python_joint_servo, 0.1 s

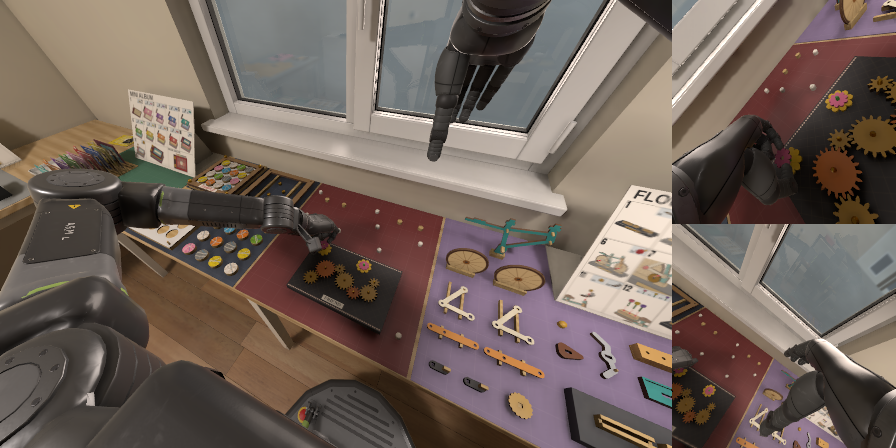R joints 116 9 -65 93 75 -113 77, 437 28 432, 0 0 -100, 100 0 0, 96, tips 15 -12 123, 21 106 124, 4 106 125, -13 107 122, -28 104 102. L joints 89 66 -110 117 48 -40 48, 454 243 36, 0 0 -100, -91 41 0, 12, tips 17 -27 106, 17 -65 108, 6 -43 69, -10 -41 61, -21 -40 55. Torso joints 250. Camera 107 35 575, 61 29 -74, 40 -92 -3
right.servo_j([2.019, 0.164, -1.133, 1.629, 1.302, -1.965, 1.351])
right.gripper.move(0.096)
right.move_thumb(0.015, -0.012, 0.123)
right.move_index(0.021, 0.106, 0.124)
right.move_middle(0.004, 0.106, 0.125)
right.move_ring(-0.013, 0.107, 0.122)
right.move_little(-0.028, 0.104, 0.102)
left.servo_j([1.559, 1.144, -1.919, 2.041, 0.833, -0.697, 0.831])
left.gripper.move(0.012)
left.move_thumb(0.017, -0.027, 0.106)
left.move_index(0.017, -0.065, 0.108)
left.move_middle(0.006, -0.043, 0.069)
left.move_ring(-0.010, -0.041, 0.061)
left.move_little(-0.021, -0.040, 0.055)
torso.move(0.250)

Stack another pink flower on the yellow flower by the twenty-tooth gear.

left.servo_j([1.554, 1.145, -1.921, 2.031, 0.846, -0.679, 0.822])
left.gripper.move(0.010)
left.move_thumb(0.017, -0.028, 0.105)
left.move_index(0.018, -0.062, 0.106)
left.move_little(-0.020, -0.039, 0.056)
